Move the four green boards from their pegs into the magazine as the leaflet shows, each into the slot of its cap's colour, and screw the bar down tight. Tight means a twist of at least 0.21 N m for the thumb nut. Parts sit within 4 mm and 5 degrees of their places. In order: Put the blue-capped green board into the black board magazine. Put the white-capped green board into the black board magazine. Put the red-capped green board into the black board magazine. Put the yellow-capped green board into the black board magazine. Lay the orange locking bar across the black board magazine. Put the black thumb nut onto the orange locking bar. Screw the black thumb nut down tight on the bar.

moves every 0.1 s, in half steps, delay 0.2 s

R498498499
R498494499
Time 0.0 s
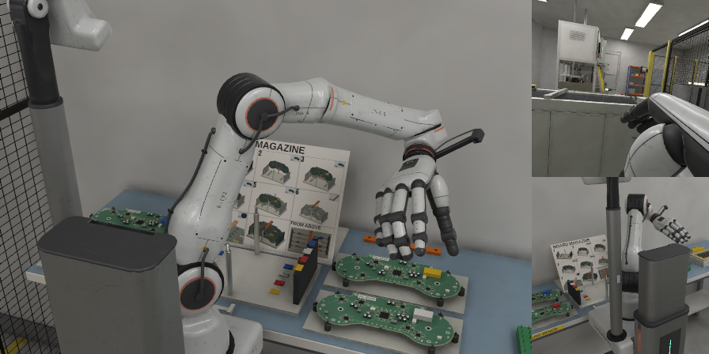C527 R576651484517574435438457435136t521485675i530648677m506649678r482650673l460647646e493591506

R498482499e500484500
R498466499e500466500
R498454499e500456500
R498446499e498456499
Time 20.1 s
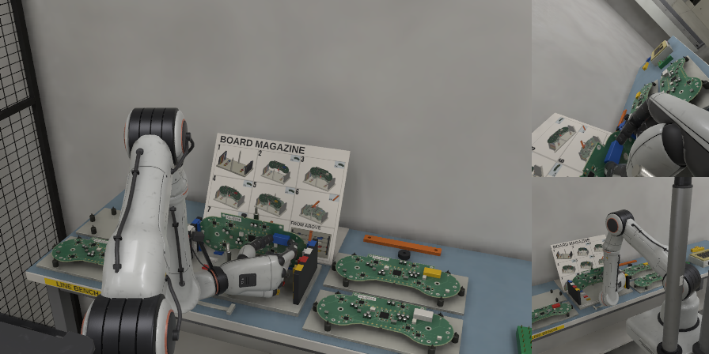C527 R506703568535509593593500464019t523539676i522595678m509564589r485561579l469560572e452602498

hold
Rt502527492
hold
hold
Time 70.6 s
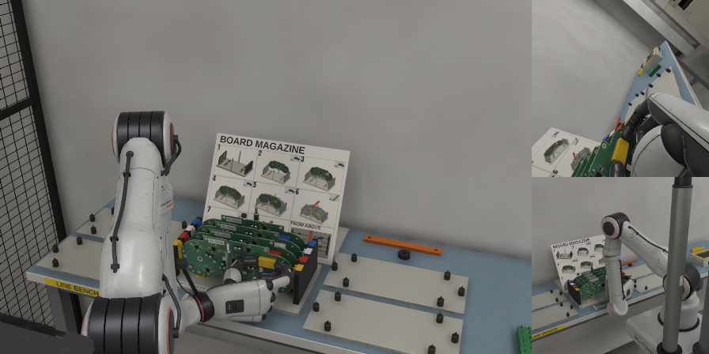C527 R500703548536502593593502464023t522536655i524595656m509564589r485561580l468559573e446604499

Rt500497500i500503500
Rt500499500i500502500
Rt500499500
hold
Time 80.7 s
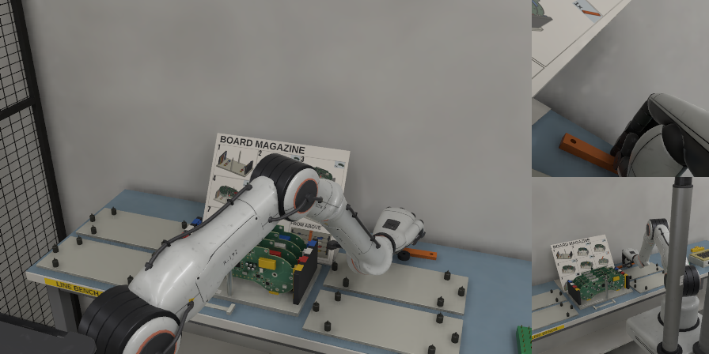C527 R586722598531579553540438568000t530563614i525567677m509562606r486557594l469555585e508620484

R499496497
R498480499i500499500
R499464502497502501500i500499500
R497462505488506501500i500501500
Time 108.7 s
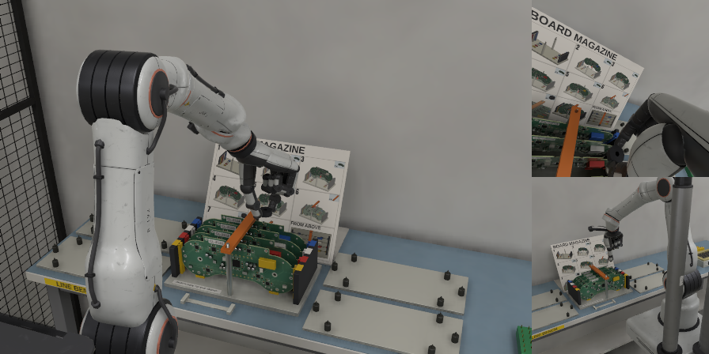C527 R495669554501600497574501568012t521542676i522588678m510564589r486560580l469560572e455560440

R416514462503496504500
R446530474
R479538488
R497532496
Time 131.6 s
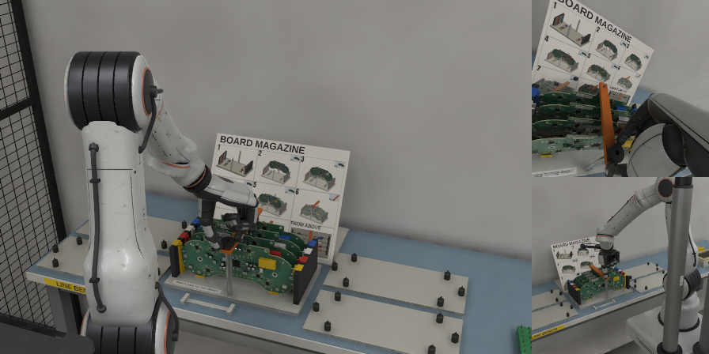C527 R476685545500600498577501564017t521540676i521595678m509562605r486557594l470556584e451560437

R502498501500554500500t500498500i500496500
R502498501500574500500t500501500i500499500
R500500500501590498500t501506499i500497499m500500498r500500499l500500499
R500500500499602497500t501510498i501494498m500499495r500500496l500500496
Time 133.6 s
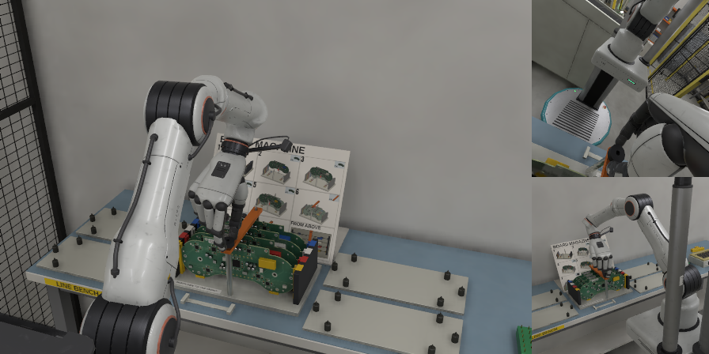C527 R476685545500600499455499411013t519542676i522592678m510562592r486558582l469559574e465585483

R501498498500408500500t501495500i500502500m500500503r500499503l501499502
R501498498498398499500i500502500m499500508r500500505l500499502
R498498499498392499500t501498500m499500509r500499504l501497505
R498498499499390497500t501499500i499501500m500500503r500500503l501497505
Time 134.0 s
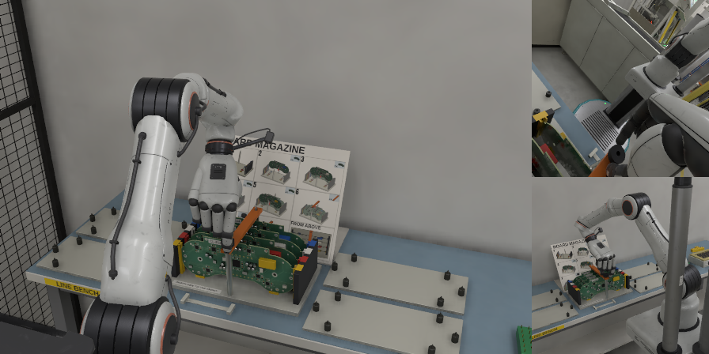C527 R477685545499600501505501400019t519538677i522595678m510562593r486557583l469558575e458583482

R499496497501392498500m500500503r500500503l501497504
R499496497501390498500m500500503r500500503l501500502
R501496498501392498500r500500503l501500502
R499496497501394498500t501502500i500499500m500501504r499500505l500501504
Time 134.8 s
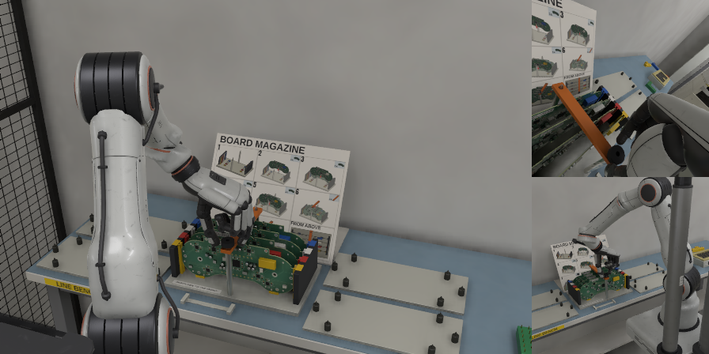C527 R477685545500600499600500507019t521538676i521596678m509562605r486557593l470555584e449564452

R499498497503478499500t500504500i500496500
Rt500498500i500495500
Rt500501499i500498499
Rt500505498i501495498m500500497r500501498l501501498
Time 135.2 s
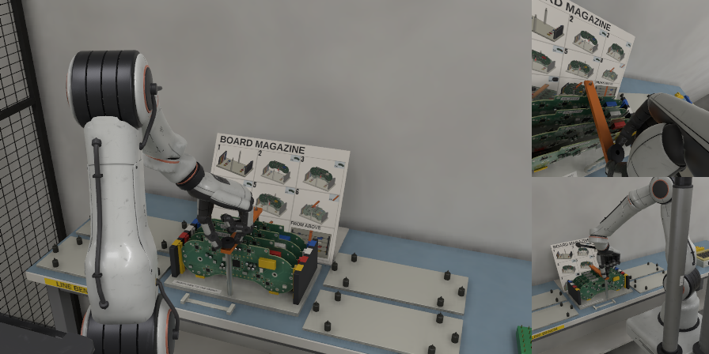C527 R476685545501600499592500540013t522542677i522592678m509562606r486557594l470555585e450561443

R501498498t500510498i501491498m500499495r500500496l501501496
R501498498500512500500i501491498m500499495r500500496
R503498499500528500500m500500495r500500496l501501496
R503498499500550500500t501510498i501491498m500500495r500500496l501501496
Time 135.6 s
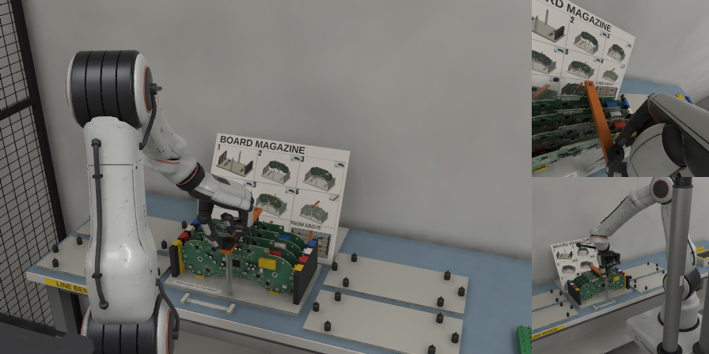C527 R476685545501600500592499540011t522543676i522590678m509562602r486557591l470556582e450561443

R501498498500568500500m500500496r500501496
R501498498500586500500m500500496r500501496l500501497
R503498499498596499500m500500496r500501496l500501497
R503500499498602499500m500500496r500501496l500501497
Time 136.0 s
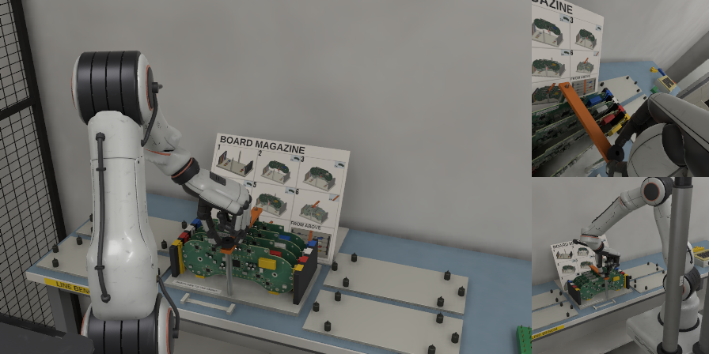C527 R476685545500600500600500507011t521543677i522589678m509562597r486557586l470557578e449564451

R503500499498604499500m500501496r500501496l500501497
R503500499499604502500
R503500499499604502500m500502498r499502498l500501498
R504500497499604502500
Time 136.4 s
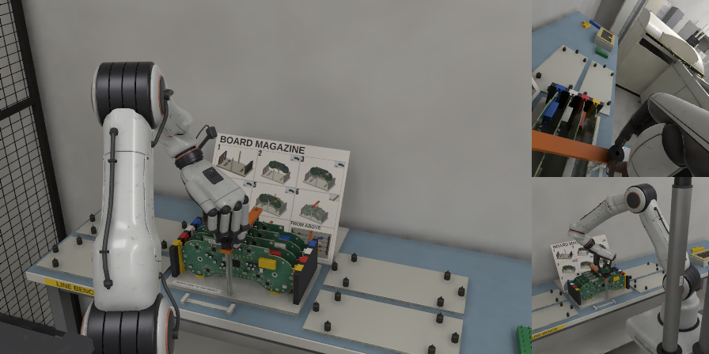C527 R476685545501600500578499438011t521543677i522589678m510562591r486559581l469559574e449573470

R504500497499606502500
R504500497501604503500
R504500497502602501500
R504498497502592501500
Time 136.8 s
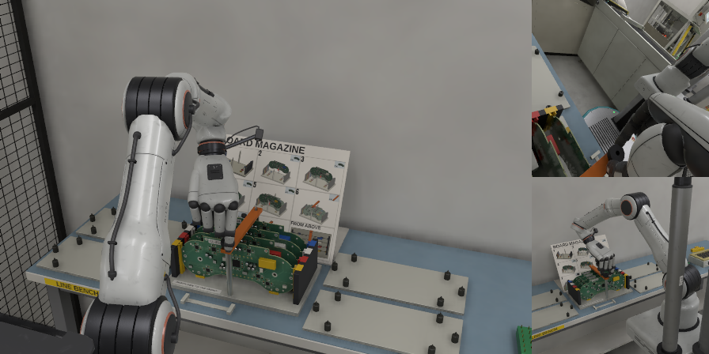C527 R476685545501600500512499401012t521543677i522589678m510564589r485560580l469560572e457583482

R504498497501576503500t503508498i501493498
R504498497503554504500t501503499i500497499
R504498497503536504500t500499500i500501500
R502498496504506502500i500501500
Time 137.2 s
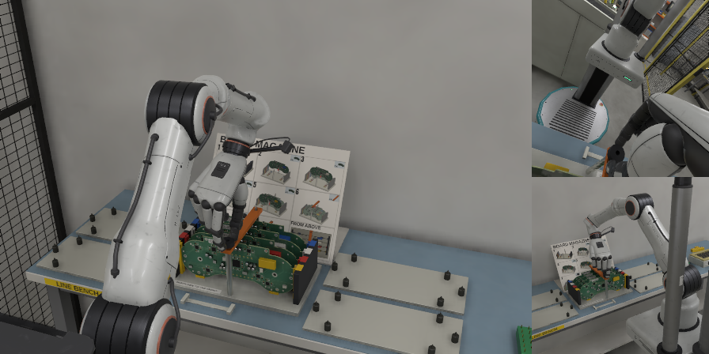C527 R476685545502600499447500415012t521544677i522590678m510564589r485560579l469560572e466585483

R502498496502478501500t500498500i500502500
R501500498502452501500t500498500i500502500
R501500498500432500500t500495500i500505500m500499502r500499501l500499501
R498500499498414499500t501495500m500497505r500500505l501498505
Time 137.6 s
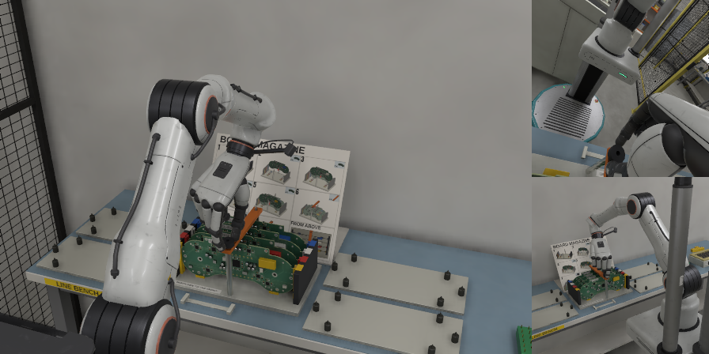C527 R476685545500600500441500419015t521542677i522592678m510564589r485560579l469560572e467584482

R498498499498400499500m500496507r500499505l500498504
R499498497498398499500m499498510r500498510l501498507
R501498498498394499500m499501508l500500505
R501498498499396497500r500499507l500501504
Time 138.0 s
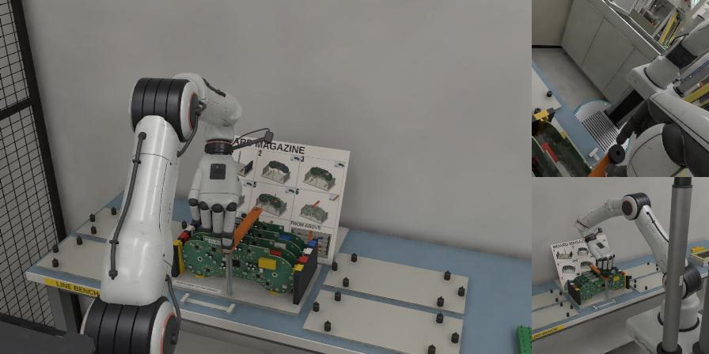C527 R476685545499600500508500400021t521536677i522597678m510560596r486559585l469558577e459583483

R501498498499394497500m500500503l501500502
R499496497501396498500m500500503
R499496497501398498500m500501503l501499501
R501496498501396498500l500499501
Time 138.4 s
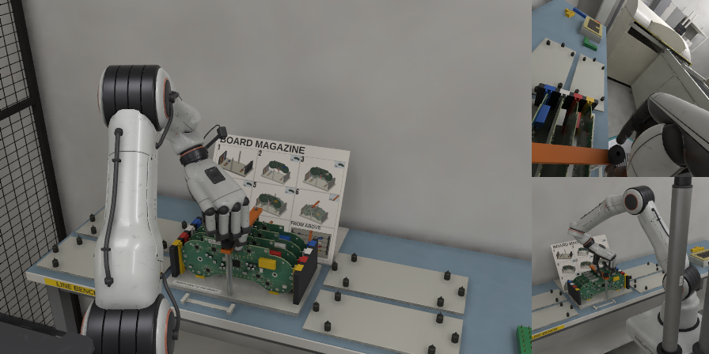C527 R476685545499600499576500435022t521536677i522597678m509561603r486557593l469557582e451575473

R502498496501398498500t500502500i500496499l501499502
R498498495502412501500t500505500i500494499
R497496496502426501500
R499496497503444499500t500504500i500496500
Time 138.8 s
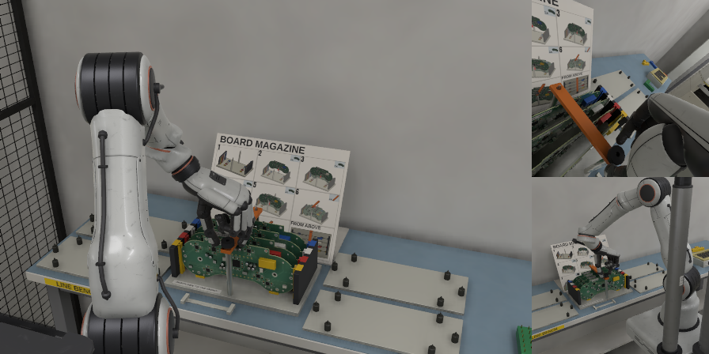C527 R477685545500600499600500504020t521537677i522595678m509562605r486557594l470556584e449565455

R502498496503464499500t500504500
R502498496502494501500t499500500i500497500
R501498498502522501500t500501500i500499500
R500500500500548500500t500505499i500496499m500500498r500500498l500500499
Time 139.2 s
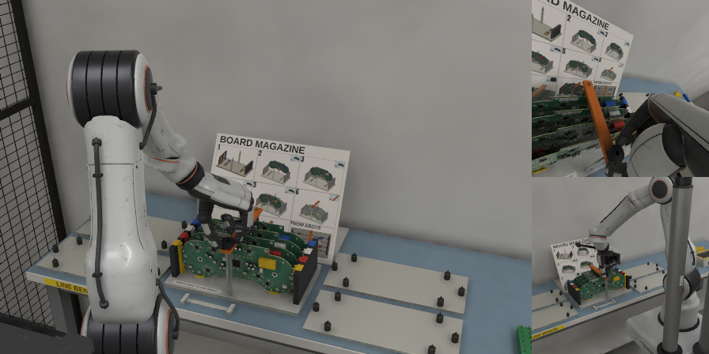C527 R476685545501600499592500539014t522541677i522591678m509562605r486557594l470556584e450561444

R501500498500568500500t501510498i501493498m500499495r500500496l500500496
R501500498500586500500i501492498r500500496l501500496
R503500499498598499500t502510497i501492498m500500495r500500496l501501496
R502500501498604499500t502511497m500500495r500500496l501501497
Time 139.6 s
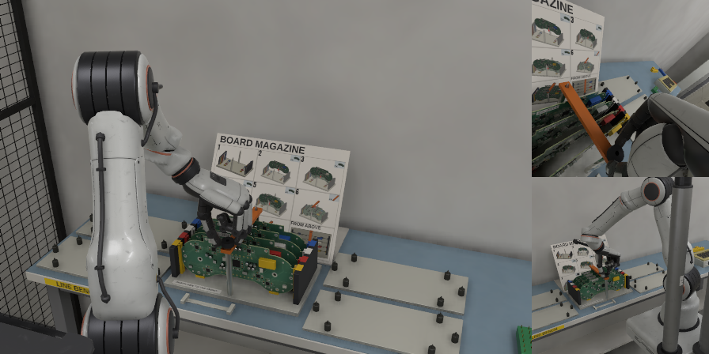C527 R476685545500600500600500507012t521542677i522589678m509562603r486557592l470556582e449564451

R502500501498604499500m500500496r500501496l501501497
R503500499500604500500m500500496r500501496l500501497
R503500499499604502500t503510498m500500496r500501496l500501497
R503500499499604502500m500500496r500501496l500501497
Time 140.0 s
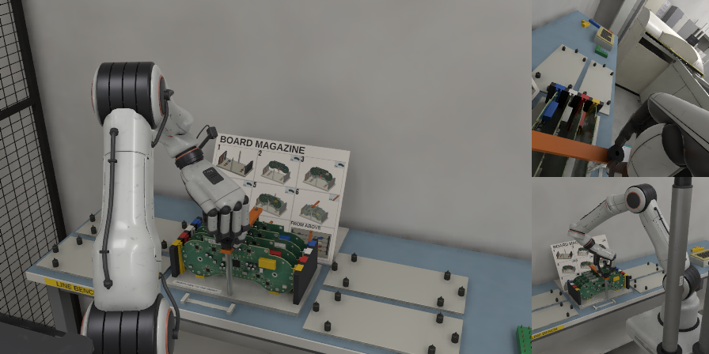C527 R476685545501600500571499430011t520543676i522589678m509561596r486557586l470557577e449573470

R504500497499602502500m500501496r500501497l500501497
R504500497501602503500i500491498r499501497
R504500497502602501500m500502498r499502498
R504500497502590501500
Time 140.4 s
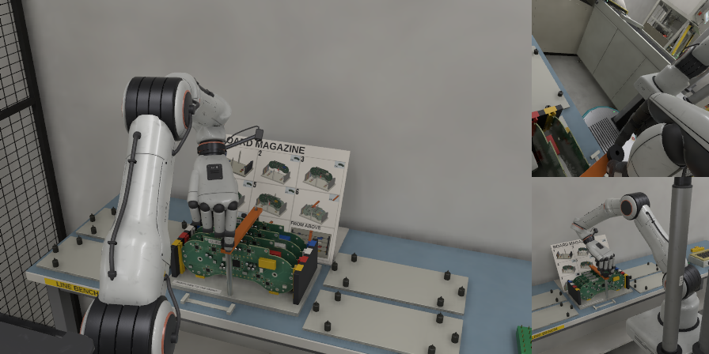C527 R476685545501600499501499400011t521544676i522589678m509562591r486558581l469559573e457583482

R504500497501574503500t502507498i501493498
R504498497503554504500t501503499i500497499m500499500r500499500
R504500497503536504500t500499500i500501500m500499501
R502500496504520502500t500499500i500501500
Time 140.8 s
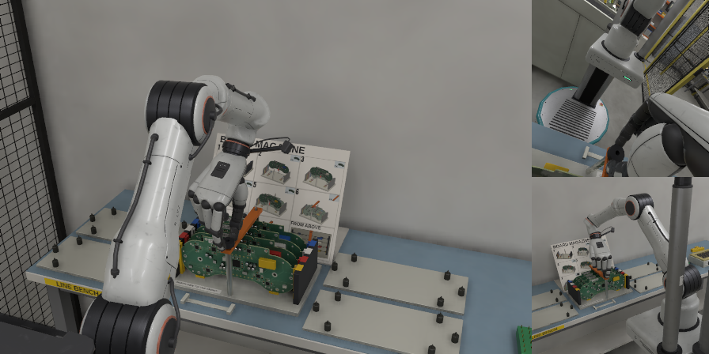C527 R476685545501600498443499418012t521543676i522590678m510564589r486560580l469559573e466585483

Rt500498500i500502500
Ri500502500
Rt501495500i500505500m500500501r500500502l500499501
Rm500500503r500500505l501498505
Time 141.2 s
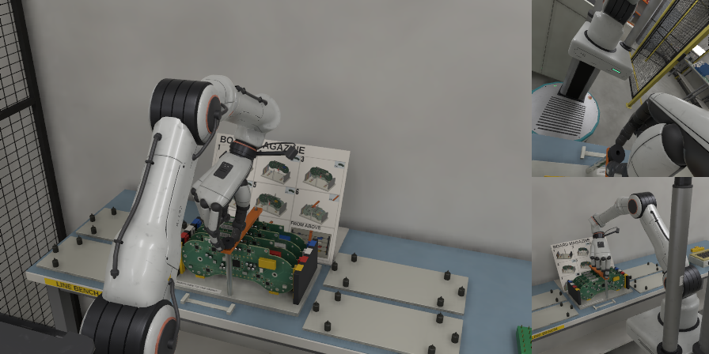C527 R476685545501600499433500426014t520542676i522592678m510563590r486559580l469559573e468584481

R501498498500498500500m499499510r500499505l500498504
R501498498500488500500m499498511r500499509l501498508
R501498498500472500500t500499500m500497506
R499498497500450500500m500500503r500500506l501499505
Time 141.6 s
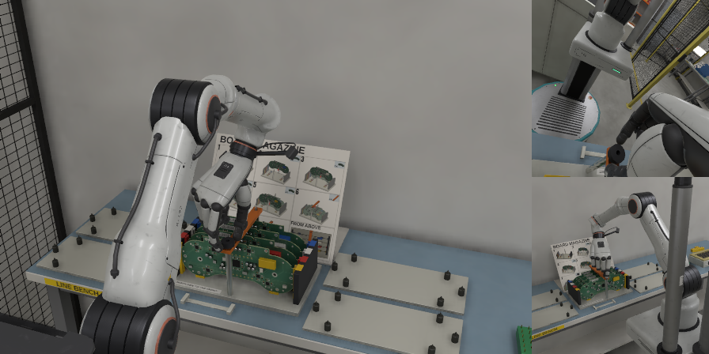C527 R476685545500600500434500425021t521537676i522597678m509562598r486558585l469557577e468584481

R501498498500432500500m500501503r500500503
R500500500498416499500l500500502
R499500497498402499500m500501503
R499500497498396499500
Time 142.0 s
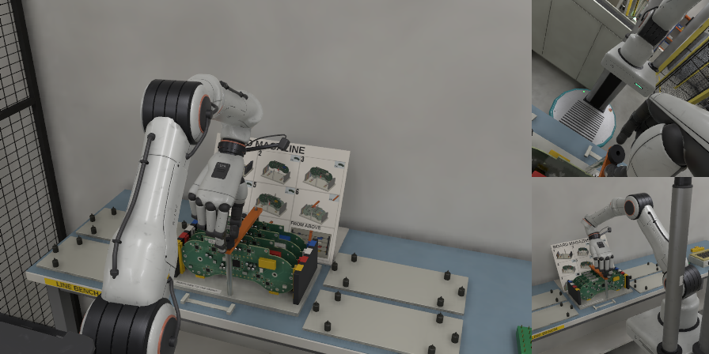C527 R476685545499600501470501405022t521536676i522597678m509561603r486557593l470555584e464584483

R501496498499396497500
R501498498499396497500l501500500
R499498497499394497500
R499496497499396497500
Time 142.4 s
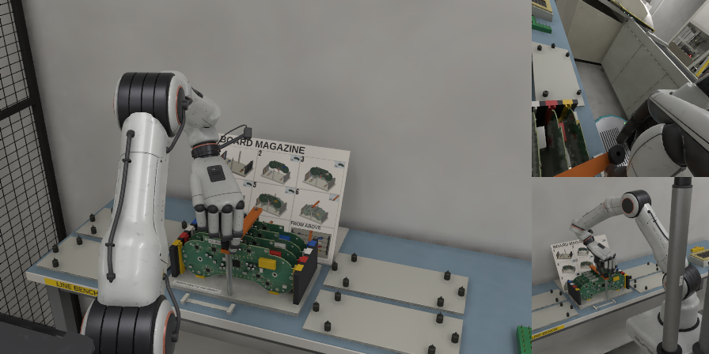C527 R476685545499600500536501407022t521536676i522597678m509561605r486557593l469555585e454580479

R501496498501398498500
R501496498501398498500
R499498497501398498500t500501500i499498500
R497496496502410501500t500504500i499495500
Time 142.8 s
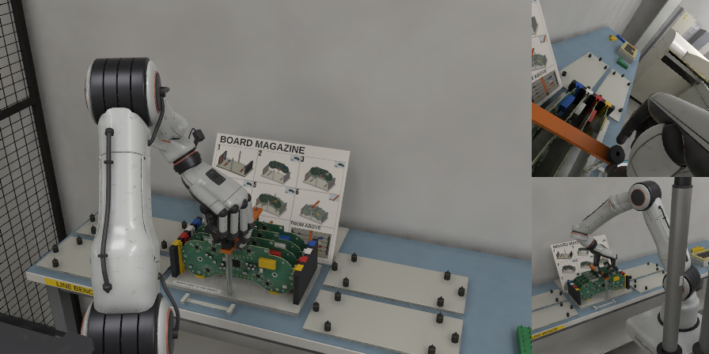C527 R476685545500600499591500459022t521536676i522597678m509561605r486557593l470555585e449570465

R498496495502426501500i500495500
R500498496502444501500t500504500i500494500
R501498498502466501500t500503500i500495500
R501498498503494499500t500503500i500495500
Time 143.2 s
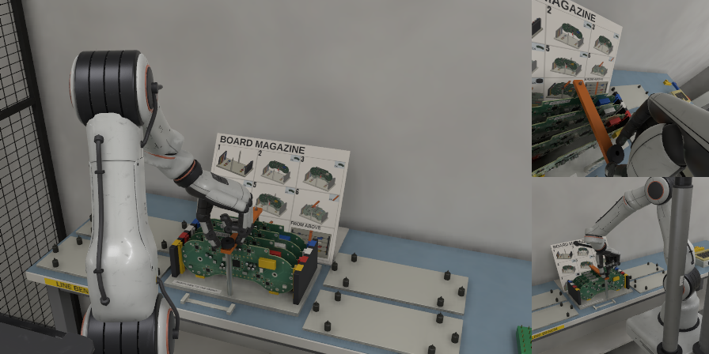C527 R476685545500600498595500530016t521540676i521593678m509561605r486557593l470555585e449562448

R501498498503522499500t500501500i500497499
R501500498502548501500t501504499i501494498m500500498r500500498l500500498
R501500498500570500500t501508498i501491497m500499495r500500496l501500496
R500500500500586500500t501509498i501491498r500500496
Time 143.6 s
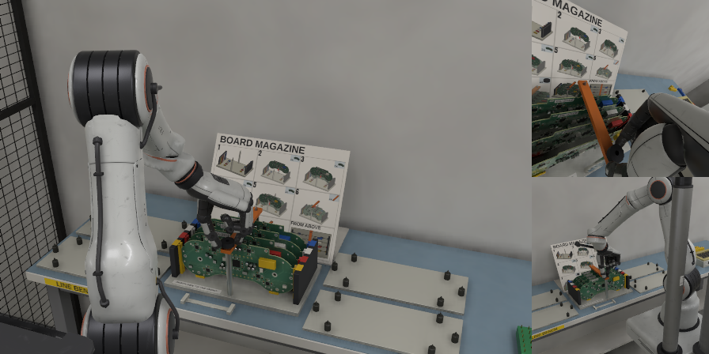C527 R476685545500600500596500527014t521541677i521590678m509561605r486557593l470555584e450562445

R500498500500596500500t501509498i501491498m500500495r500500496l501501496
R500498500498602499500t502509498m500500495r500500496l501501496
R500500500498604499500m500500496r500501496
R502500501500604500500m500500496r500501496l500501497
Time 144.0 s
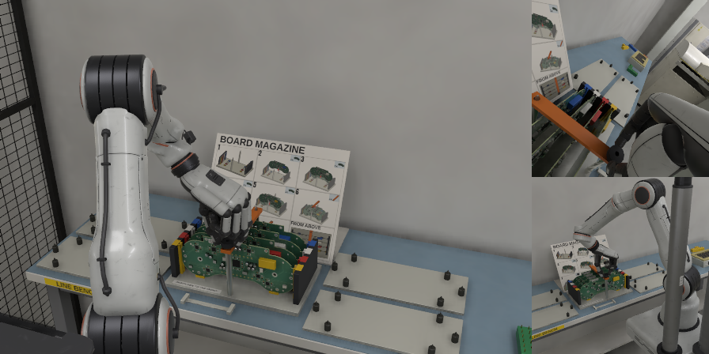C527 R476685545500600501596500471011t520542676i522588678m509561600r486557589l470556580e448567461

R503500499499604502500t503509498m500500496r500501496l500501497
R503500499499602502500m500500496r499501496l500501497
R503500499499604502500m500501496r499501497l500501497
R503500499501604503500
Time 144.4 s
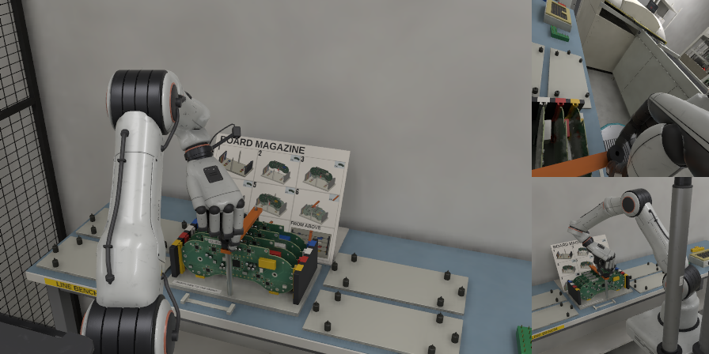C527 R476685545501600500540499408011t520542676i522588678m510561593r486558583l470558575e452578477

R503500499502604501500m500502498r500502498l500501499
R504498497502592501500
R505500498503574504500t502507499i501492498
R505498498503556504500t501503499i500497499r500499500
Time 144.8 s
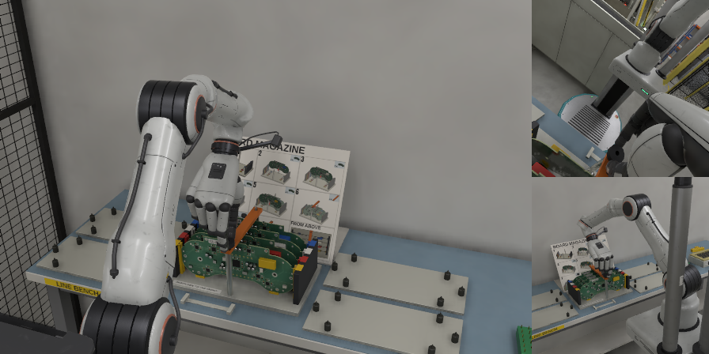C527 R476685545502600499465499406012t521543676i522589678m510563590r486560580l469559573e462585484

R504498497504534502500t500499500i500501500m500499501r500499501
R504500497504506502500i500501500
R503498499502478501500t501498500i500501500
R501498498502452501500t501497500i500502500
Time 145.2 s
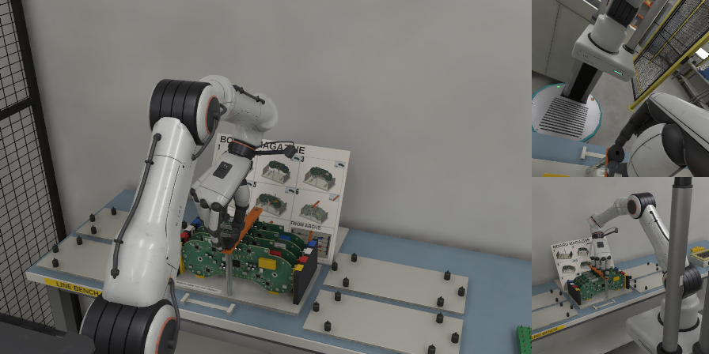C527 R476685545501600499436500424013t520542676i521590678m510563590r486559580l469559572e467584482

R499500497500432500500t500495500i500505500m500500501r500499501l500499501
R499500497500414500500t500496500i500506499m500497505r500497504l500499502
R500500500498402499500i500504499m499499509r500499508l501497507
R501498498498396499500i500501500m499500509l501499505
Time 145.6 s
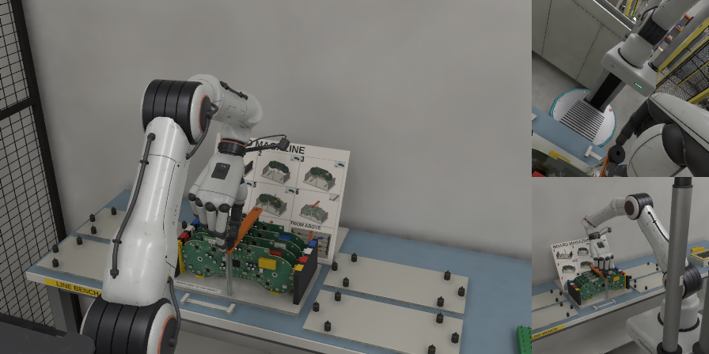C527 R476685545500600501470500405020t521538676i521595678m510562591r486558581l469558573e464584483

R499498497499398497500m499501507r500499505l500499503
R499498497499394497500m500502505r500500503l500500502
R499496497499396497500m500500503r500500503l500500502
R501496498499398497500m500500503r500500503l501500502
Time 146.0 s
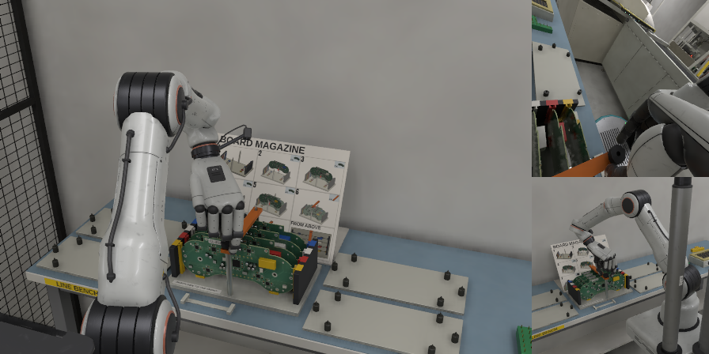C527 R476685545499600501545501411022t521536676i522598678m509561602r486556590l469556579e454580479

R501496498499396497500r500500503l501500502
R499496497501396498500l500500502
R499496497502398501500t501501501i500498500l500499503
R498498495502410501500t501503501i500495500
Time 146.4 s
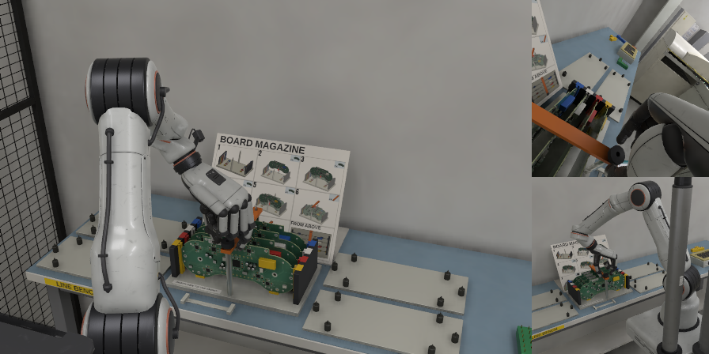C527 R477685545500600499591500459022t521536676i522598678m509561605r486557593l470556582e449570465

R498498495503426499500t500504500
R499498497503446499500t500506500i500495500
R501496498502464501500t500505500i500495500
R501498498502482501500t500501500i500495500
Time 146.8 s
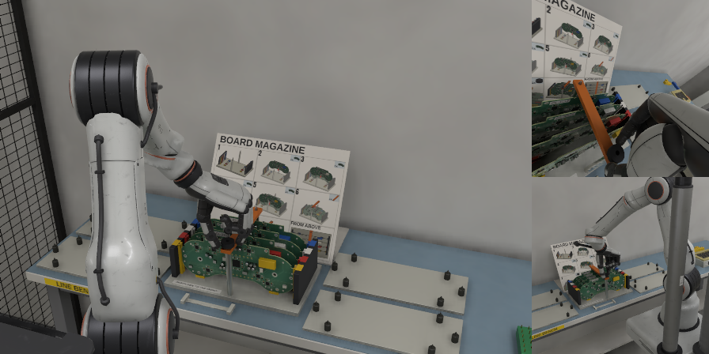C527 R476685545500600499596500530017t521540677i522594678m509561605r486557594l469555585e449562448

Rt500502499i500498499
Rt500506498i500495498m500500499r500500499l501500499
Rt500510498i501492498m500500496r500500496l501501496
Rt500511497i501490497m500499495
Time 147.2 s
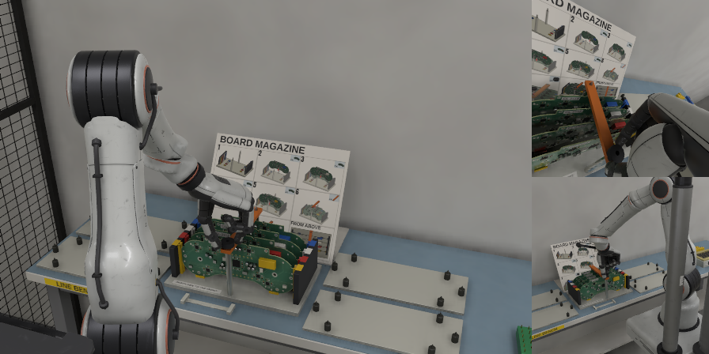C527 R476685545500600500591500541014t522541677i522591678m509561605r486557594l469555584e450561443

R501498498500518500500m500500495r500500496l501501496
R501498498500538500500m500500495r500500496l501501497
R501498498500562500500i501491498m500500496r500500496l501501497
R503498499500580500500t502510498m500500496r499501496l500501497
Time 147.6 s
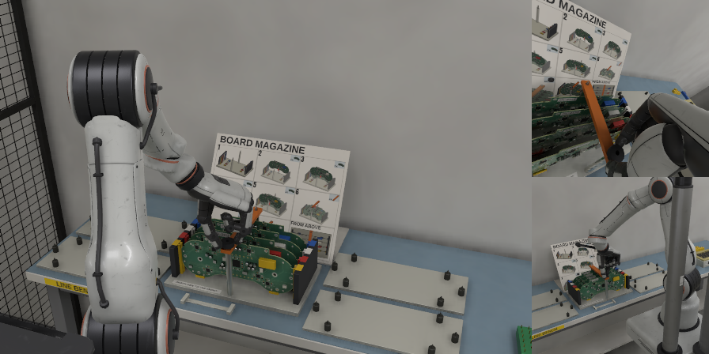C527 R476685545500600500595500532012t521543676i522590677m509562600r486557589l470557580e450561444

R503498499498590499500m500500496r499501496l500501497
R501498498498592499500m500500496r500501496l500501497
R501498498498592499500t503511497m500500496r500501496l500501497
R503498499500588500500
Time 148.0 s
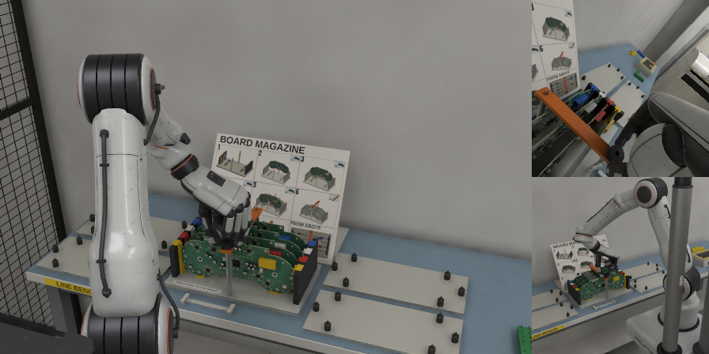C527 R476685545500600500596500472012t520542677i522589678m509562594r486557584l470558575e448566458

R503498499499570502500m500501497r499502498l500501498
R503498499499550502500
R503498499499528502500t503510498m500502499r499502499
hold
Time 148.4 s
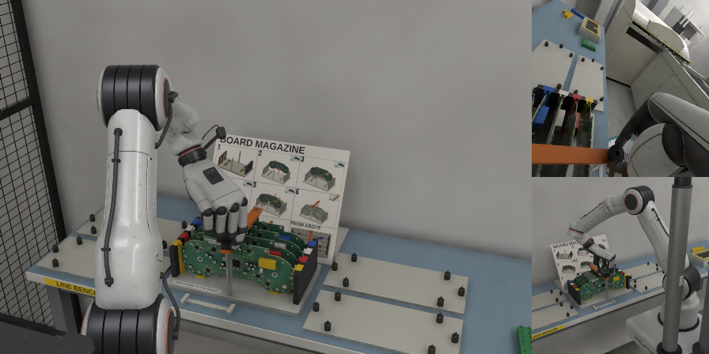C527 R476685545501600500565500424012t520543676i522589678m509562590r486559580l469559572e450575473

hold
hold
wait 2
R504498497
hold
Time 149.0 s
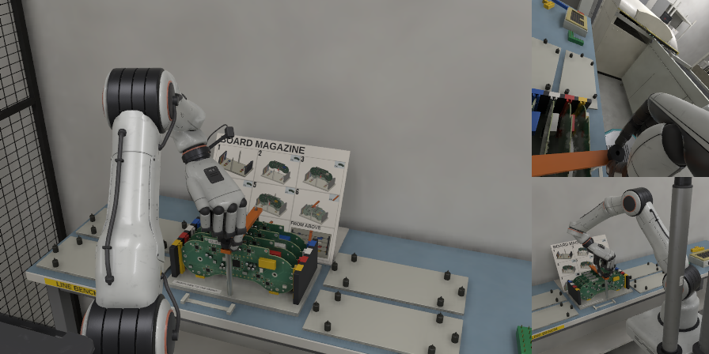C527 R476685545500600500559500419013t520543676i522590678m510564589r485560580l469560572e451577476

hold
R504498497500520500500
R504498497501542498500t504515496i502487496r500501500l500500501
R504498497500566500500t504517495i502485495
R504498497500582500500t504518495i502484495l501500500
R504498497500592500500t504518495
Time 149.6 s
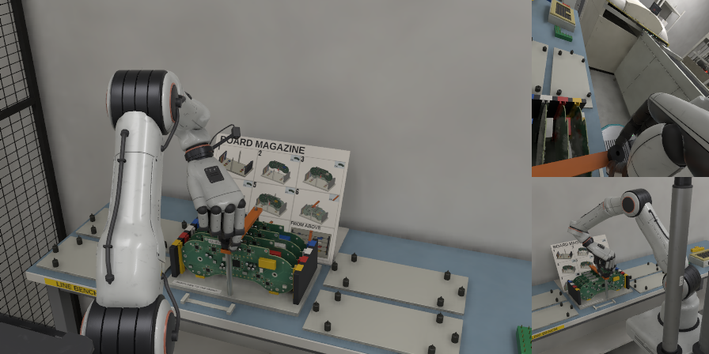C527 R476685545501600500546499411012t520543676i522589678m510564589r485560580l469560572e453579478

R504498497502594501500
R502498496502592501500t512517496
R504496497502590501500t517517496
R510496498502572501500
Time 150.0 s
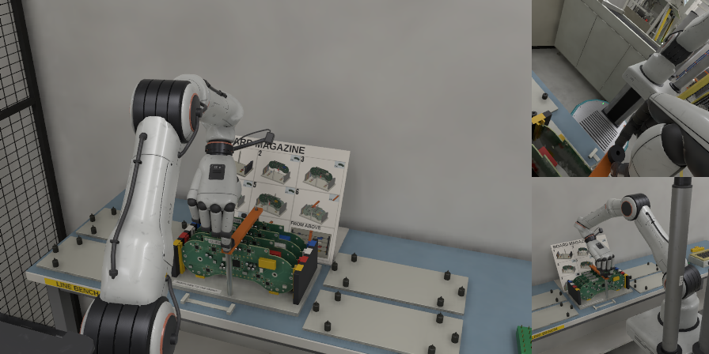C527 R476685545501600499484500401011t511544675i522589677m510564589r486561580l469560572e461585484

R515496496502552501500t512514497i502485496
R515498492500528500500
R513498491
hold
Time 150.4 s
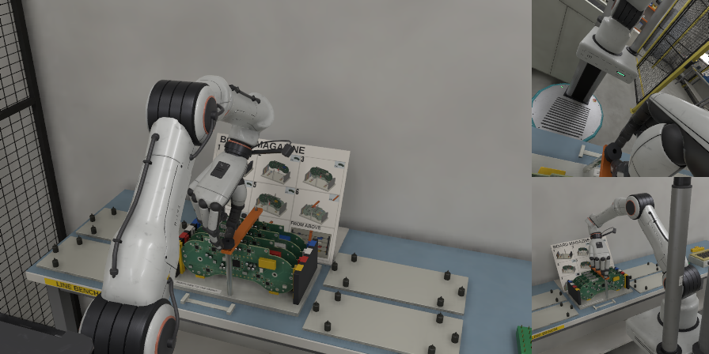C527 R475685546500600499440499420007t515547675i522588677m510564589r486561580l469560572e467584482

hold
R502498496500500500500
hold
hold
